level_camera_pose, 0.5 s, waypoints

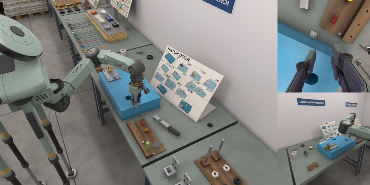R -14 905 924, -1 100 1, -60 0 -80, 31. Base. Camera 1042, 0 67 74, 100 0 0
R497726481499600501440500420031 B500500500

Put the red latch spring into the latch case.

R506738465501600500411501455031
